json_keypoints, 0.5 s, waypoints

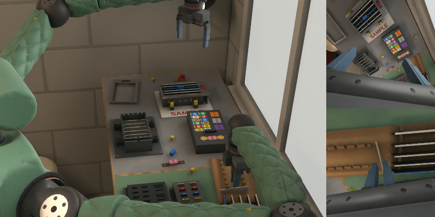R 650 -371 56, 0 0 -100, -61 -80 0, 12. L 916 30 341, 0 0 -100, 0 -100 0, 110. Base. Camera -450 -1016 1127, 64 55 -54, 66 -75 1
{"right": {"points": [650.3, -371.3, 175.7, 659.7, -358.5, 55.7, 640.3, -384.0, 55.7]}, "left": {"points": [915.9, 29.9, 460.6, 915.7, -34.8, 340.4, 915.5, 95.2, 340.8]}, "base": [0.0, 0.0, 0.000]}

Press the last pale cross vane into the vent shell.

{"right": {"points": [650.6, -371.3, 158.9, 660.0, -358.5, 38.9, 640.6, -384.0, 38.9]}, "left": {"points": [915.9, 30.1, 460.7, 915.6, -34.7, 340.6, 915.4, 95.3, 340.8]}, "base": [0.1, 0.0, 0.000]}
